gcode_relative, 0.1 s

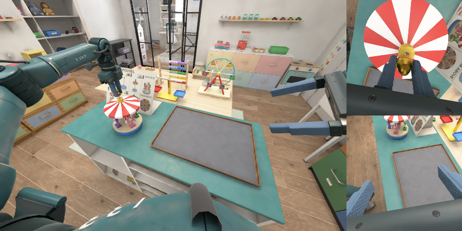R 364 -178 399, 35 73 -58, 94 -29 20, 110. L 578 399 254, 1 -1 -100, 100 -1 1, 26. Base. Camera 112 16 559, 74 14 -66, 19 -98 0

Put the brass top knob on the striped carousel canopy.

T2 G91 G1 X0.9 Y0.7 Z-1.9 A0.0 B0.0 C0.0 S14.6
